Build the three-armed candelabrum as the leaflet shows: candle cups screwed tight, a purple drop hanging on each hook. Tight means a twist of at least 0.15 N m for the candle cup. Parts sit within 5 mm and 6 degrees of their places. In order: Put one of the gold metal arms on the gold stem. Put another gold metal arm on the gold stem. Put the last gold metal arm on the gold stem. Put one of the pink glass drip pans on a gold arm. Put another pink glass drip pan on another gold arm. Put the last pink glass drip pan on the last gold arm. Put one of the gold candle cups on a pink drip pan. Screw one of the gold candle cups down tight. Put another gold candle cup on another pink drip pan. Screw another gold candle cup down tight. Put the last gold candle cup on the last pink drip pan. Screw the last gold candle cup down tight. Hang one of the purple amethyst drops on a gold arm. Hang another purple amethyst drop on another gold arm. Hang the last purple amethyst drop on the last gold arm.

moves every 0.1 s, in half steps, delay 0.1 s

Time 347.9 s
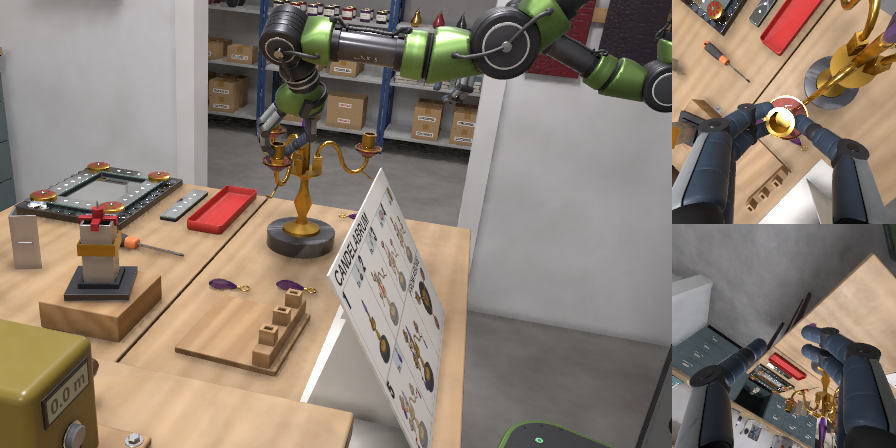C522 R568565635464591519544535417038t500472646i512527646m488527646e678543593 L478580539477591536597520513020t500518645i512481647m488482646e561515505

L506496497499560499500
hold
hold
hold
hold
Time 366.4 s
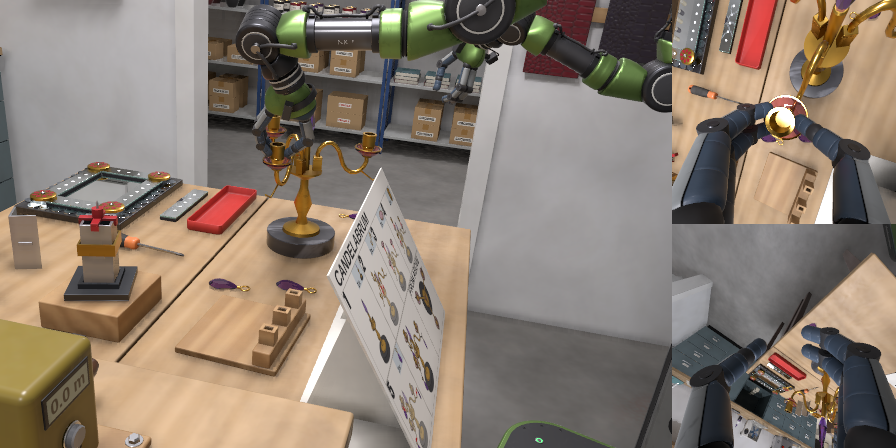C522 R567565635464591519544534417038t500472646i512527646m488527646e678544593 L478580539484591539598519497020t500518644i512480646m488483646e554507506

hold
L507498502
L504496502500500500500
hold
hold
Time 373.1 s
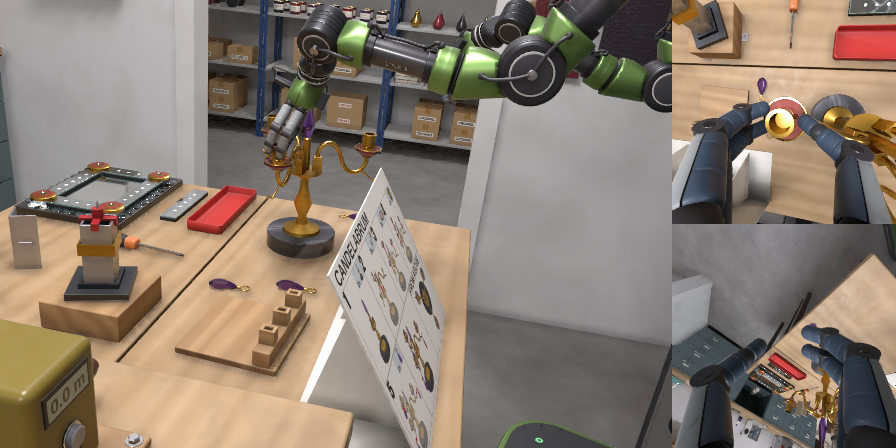C522 R568565635464591519544534417038t500472646i512527646m488527646e678544593 L478580540467593482494517598031t500524646i512476647m488477647e581530510

L498498504499374499500
L497498503499372499500
L494496503499376499500
L496496501499410501500
L500496503499450501500
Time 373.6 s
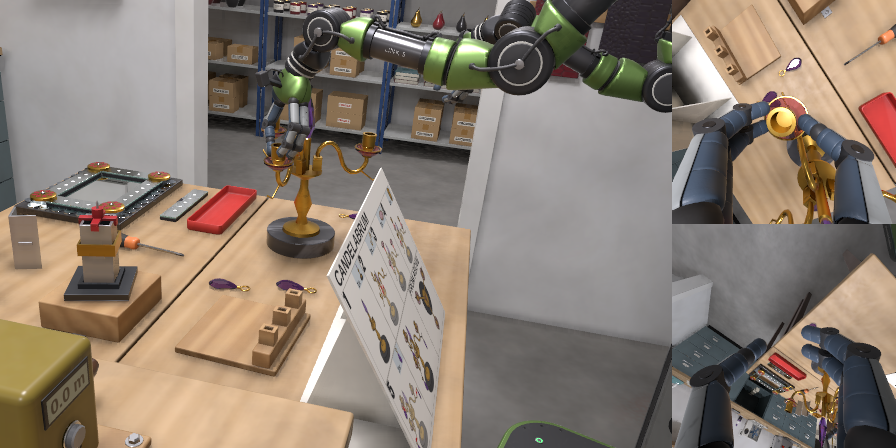C522 R568565635464591519544534417038t500472646i512527646m488527646e678544593 L477580540493593464425519563031t500524646i512476647m488477647e574524518

hold
hold
L504498499
hold
Lt500495500i500505500m500506500
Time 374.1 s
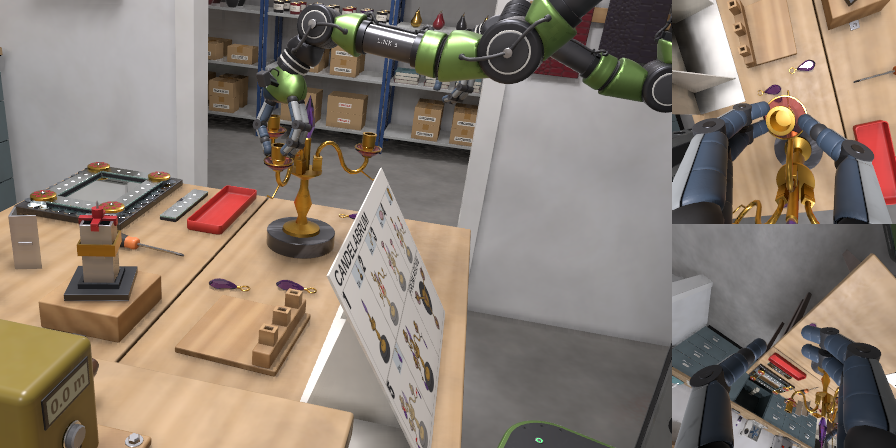C522 R568565635464591519544535417038t500472646i512527646m488527646e678544593 L477580540498593462417519552031t500524646i512476647m488477647e574523519

L501498499500502500500
L503498500500506500500t500494500i500505500
L504498499500512500500t500499499i500501499m500501499
L504498499501534501500t500496498i500503498m500503498
L509498498501576501500t500493497i500506498m500506498
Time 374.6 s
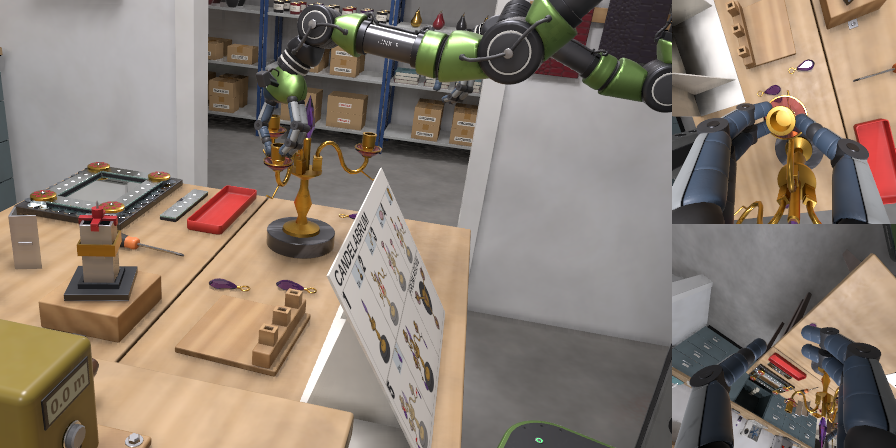C522 R568565635464591519544534417038t500472646i512527646m488527646e678544593 L477580540496593463419519556023t500520646i512479647m488481647e575524518

L509498498501614501500t500491497i500508498m500506498
L510498496501638504500
L509498495503646506500
L506498495504648504500m500506498
L506498495503648503500
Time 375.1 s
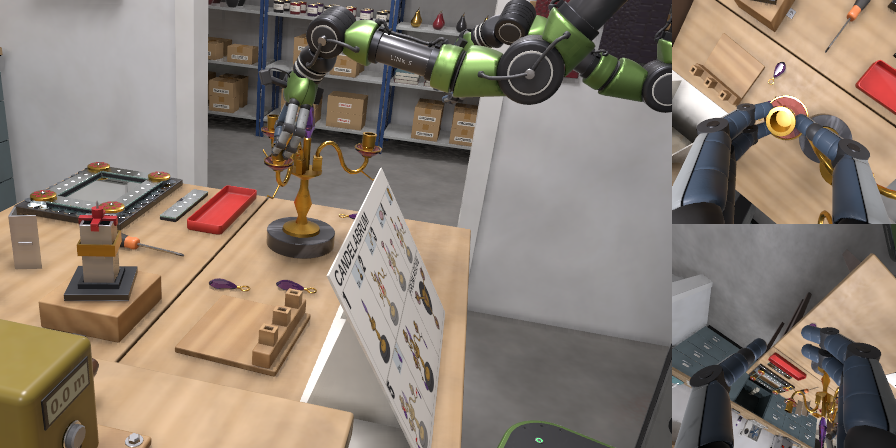C522 R568565635464591519544534417038t500472646i512527646m488527646e678544593 L478580540466592482498518598020t500519645i512480646m488483646e581530509

L503498495503648503500
L503498495503648503500
L500498494503648503500
L500498494501646501500
L500498494500640500500
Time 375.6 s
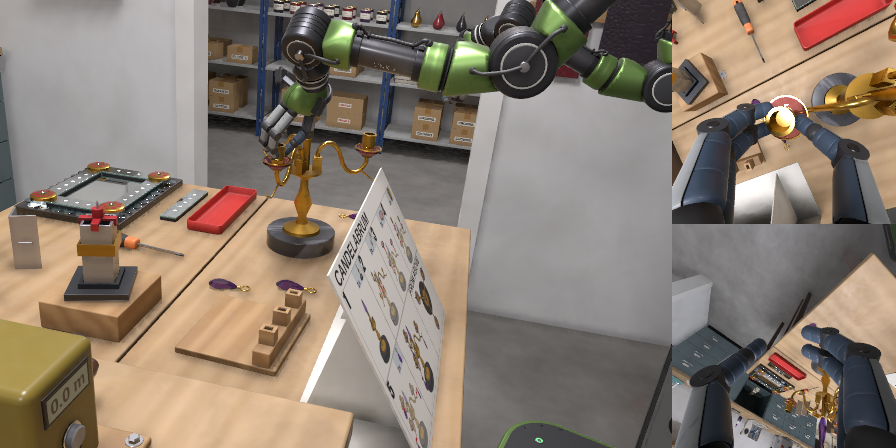C522 R568565635464591519544535417038t500472646i512527646m488527646e678543593 L478581539466591524584519550020t500519645i512480646m488483646e568522505

L502498496500624500500
L506498497500586497500
hold
hold
hold
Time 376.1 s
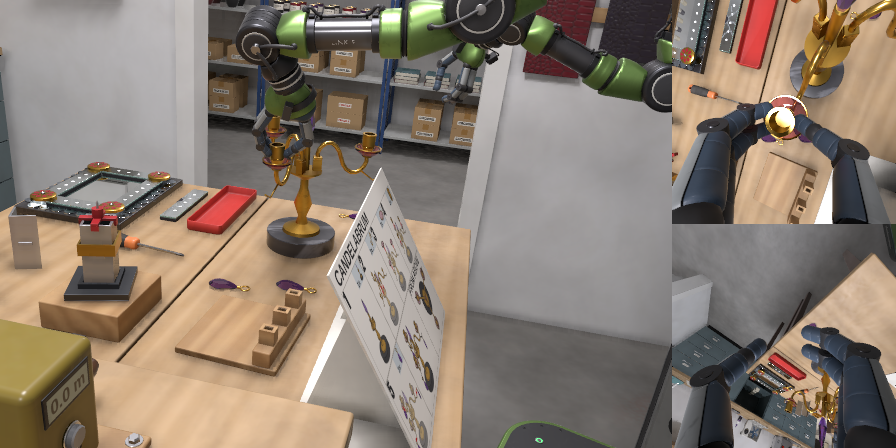C522 R568565635464591519544534417038t500472646i512527646m488527646e678544593 L478580539484591539598519497020t500518645i512480646m488482646e553506506

hold
hold
L504496502500500500500
hold
hold
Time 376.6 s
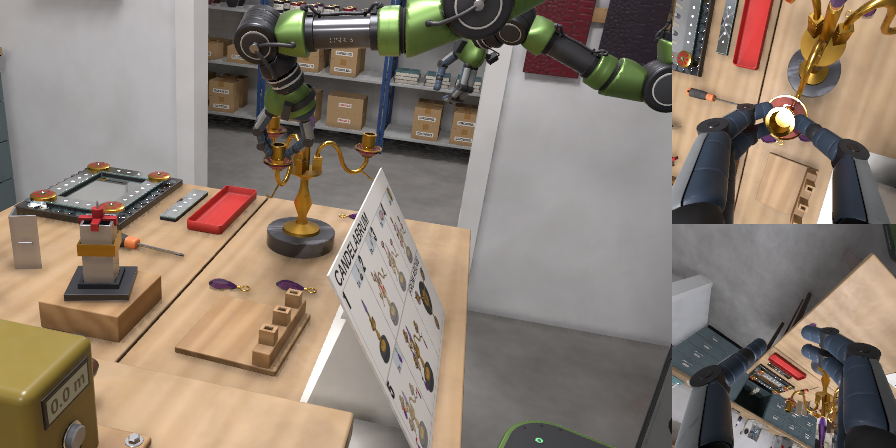C522 R568565635464591519544535417038t500472646i512527646m488527646e678544593 L478580539485591540598518496020t500518645i512480646m488482646e553506506

hold
hold
L507498502497494500500t500496499i500504499m500503499
L507498502497482500500t500500499i500501500m500501500
L507500505497448500500t500502500i500498500m500498500
L508500506497412497500t500503500i500497500m500497500
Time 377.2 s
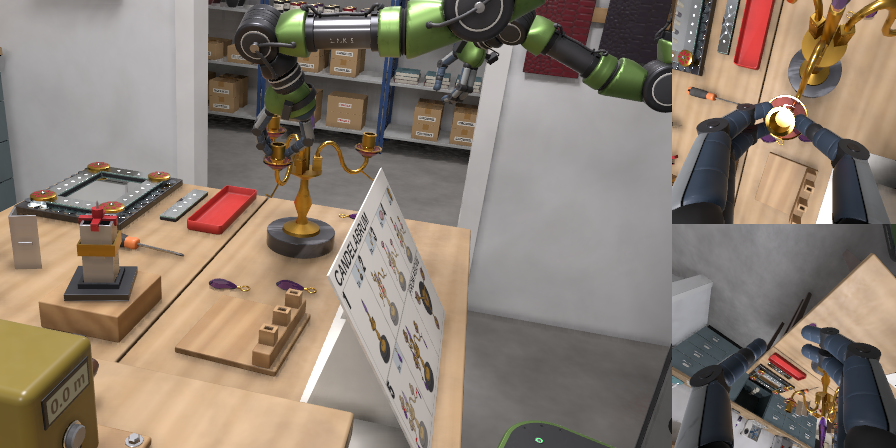C522 R568565635464591519544534417038t500472646i512527646m488527646e678544593 L478580539481591537598519505022t500520644i512479647m488481646e556510506

L510498508499386496500i500497500
L508496506499376496500
L508496506500372497500t500501500
L505498506500372497500
L504498507501372499500
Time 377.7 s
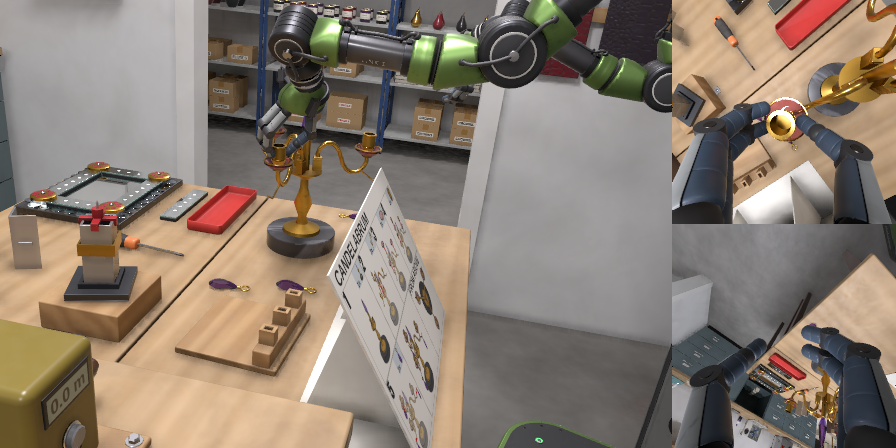C522 R568565635464591519544534417038t500472646i512527646m488527646e678544593 L478580539463592512567517572027t500522645i512477647m488479646e574526506

L501498507500374497500
L501498507499374499500
L500498506499374499500
L500498506499372499500t500501500m500499500
L497498505499372499500
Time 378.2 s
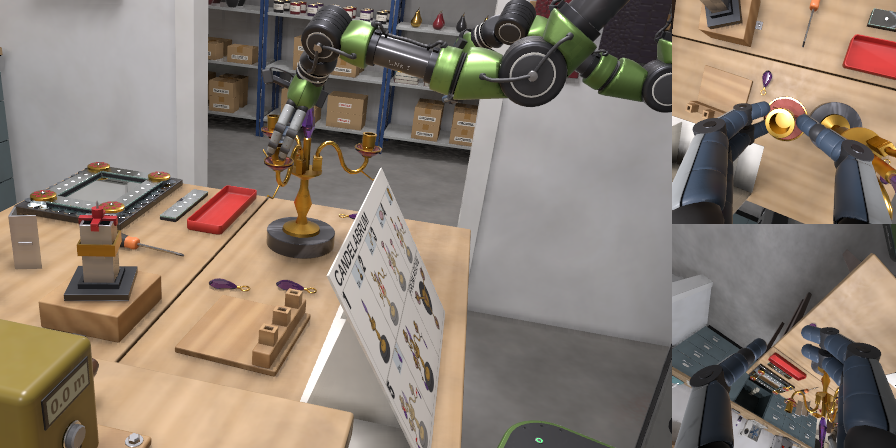C522 R568565635464591519544534417038t500472646i512527646m488527646e678544593 L478580540473593475475518595028t500522645i512477647m488479646e580530511

L496498504499372499500t500502501m500498501
L494496503497380500500
L496496501499414501500m500499500
hold
hold
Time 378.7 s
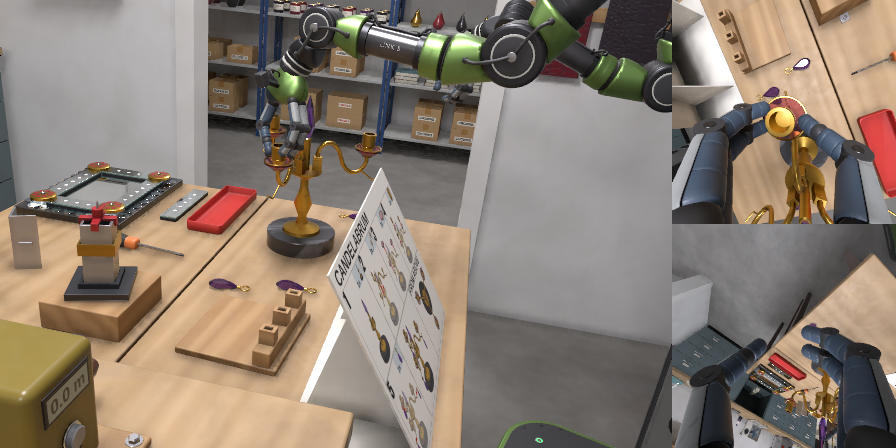C522 R568565635464591519544534417038t500472646i512527646m488527646e678544593 L477580540497593463419519555031t500525646i512477647m488477647e574523519

hold
hold
hold
Lt500495500i500505500m500504500
L503498500500502500500
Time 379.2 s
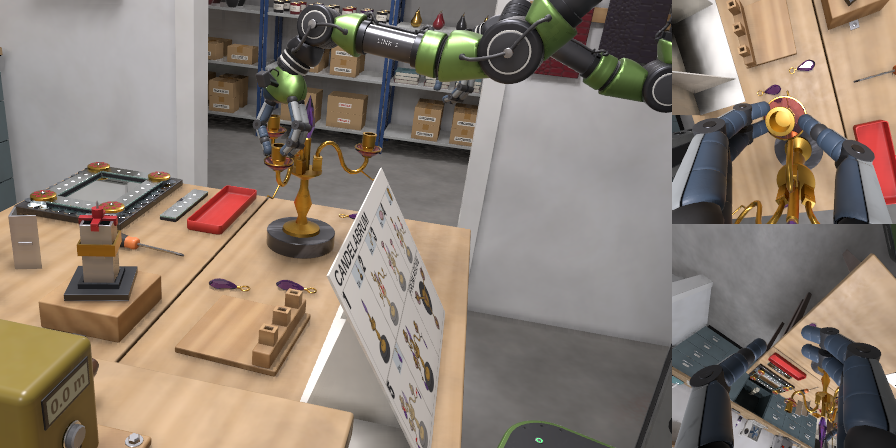C522 R568565635464591519544534417038t500472646i512527646m488527646e678544593 L477580540498593463417519552031t500524646i512477647m488477646e574523519

L503498500500506500500t500495500i500505500m500504500
L504498499500516500500t500495500i500500499m500504500
L507498499501548501500t500499500i500499500m500504501
L507498499500582503500t500494498i500506498m500503499
L509498498501606504500t500483492i500516495m500512495
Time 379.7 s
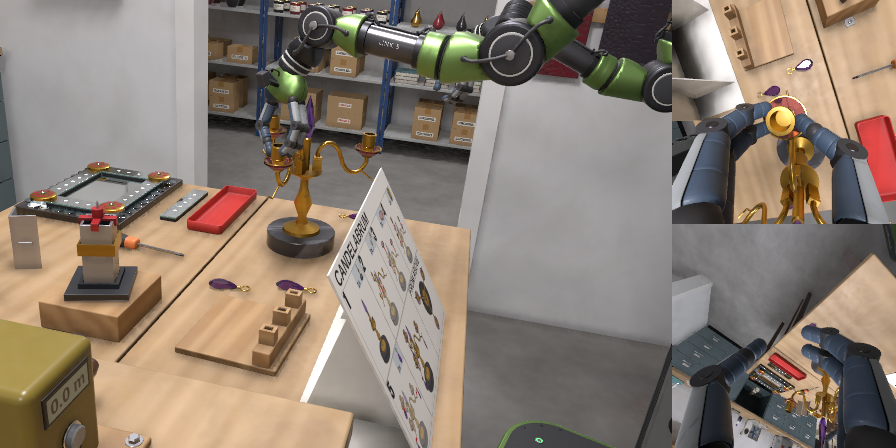C522 R568565635464591519544534417038t500472646i512527646m488527646e678544593 L478580540492593464426519565023t500520646i512478647m488482647e577526516

L507498496501616504500t500473486i500524491m500519491
L507498496503620503500t500469483i500527489m500522490
L506498495503622503500t500471484m500522490
L506496495503622503500
L504496496503614503500
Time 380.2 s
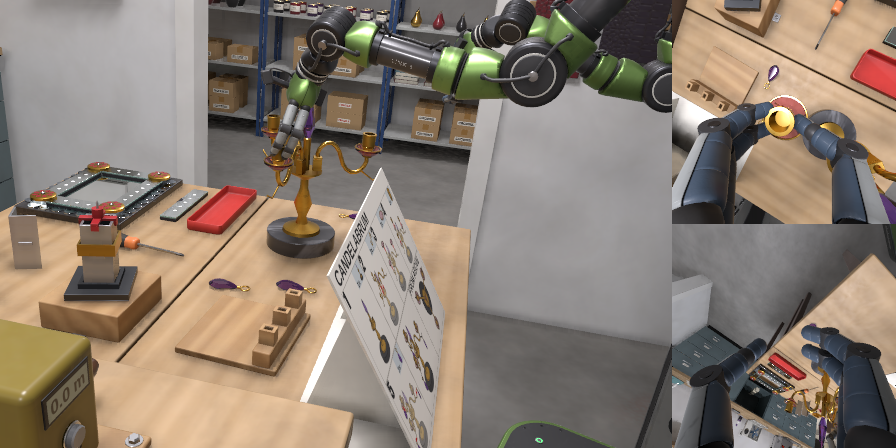C522 R568565635464591519544534417038t500472646i512527646m488527646e678544593 L478581540464592486507517598018t500517644i512481646m488483646e581530509

L504496496501582501500
hold
L504496499500516500500
hold
hold
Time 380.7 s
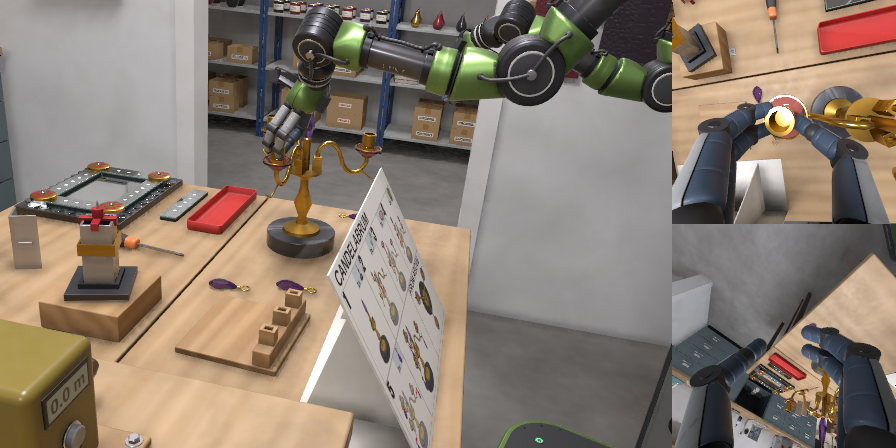C522 R568565635464591519544534417038t500472646i512527646m488527646e678544593 L478580540461592501541517590018t500517644i512481646m488483645e578529506

hold
hold
L504498499500520500500
L503498497500538500500
L503498497500536500500
L504496499500522500500
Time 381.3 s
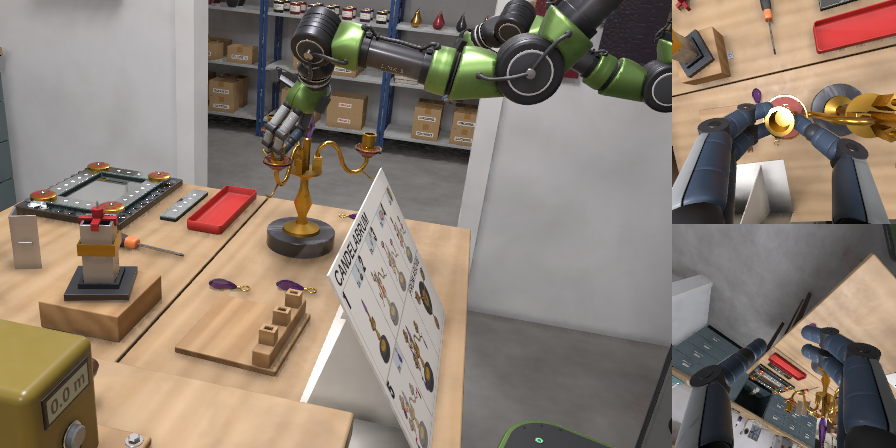C522 R568565635464591519544534417038t500472646i512527646m488527646e678544593 L478580540461592505551517584018t500517644i512481646m488484645e576528506

hold
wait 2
Lt500485494i500514495m500511496
Lt500499500i500501500m500501500
Lt500501500i500499500m500499500
L503498500t500502500i500498500m500497500
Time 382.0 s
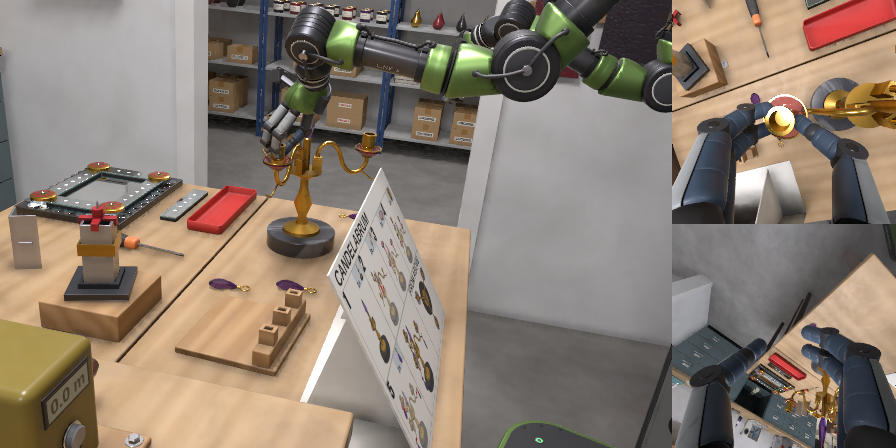C522 R568565635464591519544535417038t500472646i512527646m488527646e678544593 L478580539461592507555517582021t500519645i512478647m488482646e576527506

Lt500503500i500497500m500497500
Lt500506500i500496500m500494500
Lt500507500i500496499m500493500
Li500498500m500493501
Lt500503501m500497501
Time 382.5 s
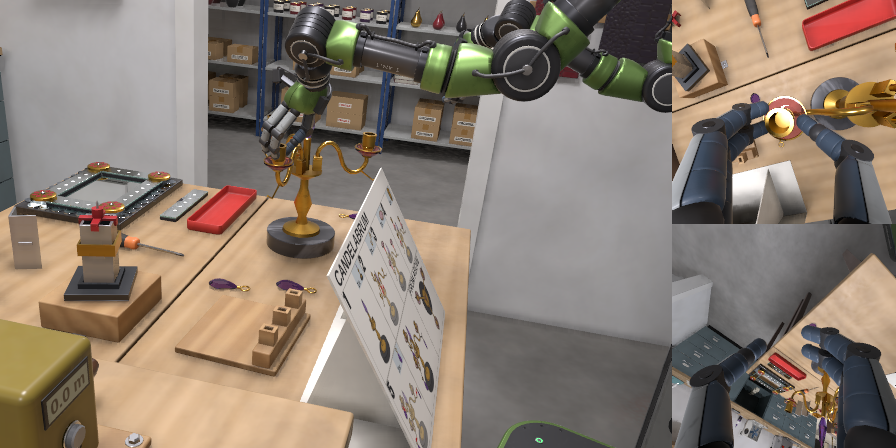C522 R568565635464591519544534417038t500472646i512527646m488527646e678544593 L478580540461592507556517581034t500526645i512474646m488475646e575527506

hold
hold
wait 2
L501498501499468499500
L501498501499434499500
L501498504497406497500
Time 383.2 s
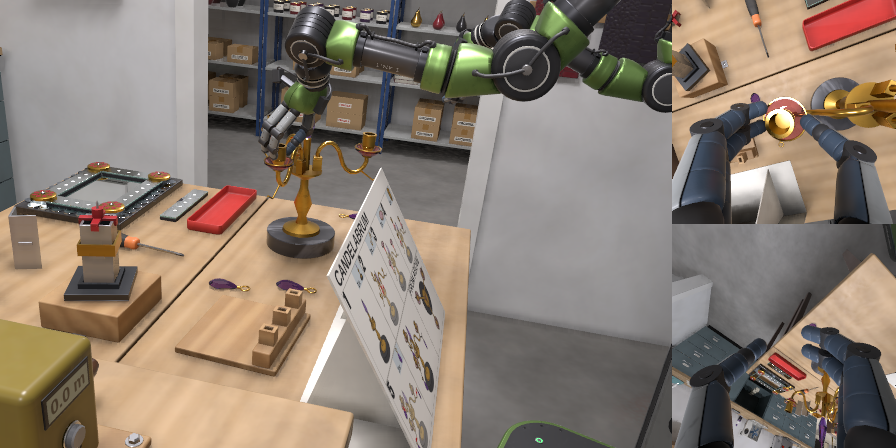C522 R568565635464591519544534417038t500472646i512527646m488527646e678544593 L478580539462592501544517588036t500527646i512474647m488474647e577528506

L501496504499398499500
L501498507499396499500
L500498506500402500500
L501498504500430500500
hold
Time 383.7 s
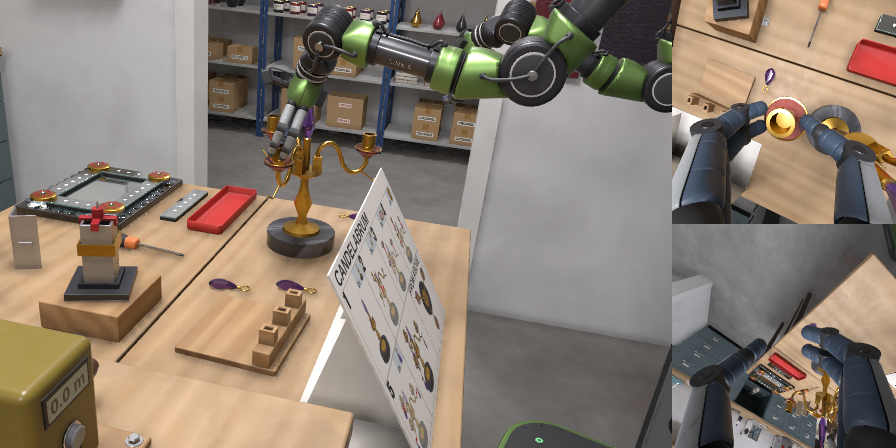C522 R568565635464591519544534417038t500472646i512527646m488527646e678544593 L478580540471593477481518597036t500527646i512474647m488474647e581530511

hold
hold
hold
hold
hold
